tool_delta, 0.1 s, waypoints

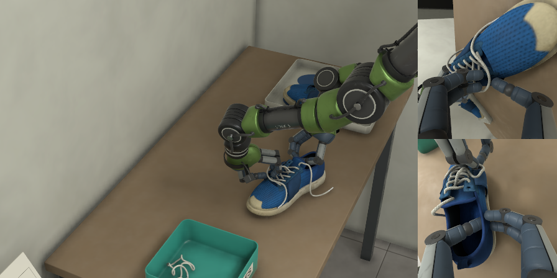R 225 1159 1479, -58 74 -33, -49 1 87, 1, tips 0 -11 128, 12 4 128, -12 10 132. L 150 1148 1417, 65 71 25, -75 65 10, 13, tips 0 15 129, 12 -14 131, -12 -15 131. Base. Camera 1213, -1 59 81, 100 1 0

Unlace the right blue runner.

R495498505500500499499t500515490i500491495m500484490 L500500501500500499495t500496501i500505500m500505500 B500500500
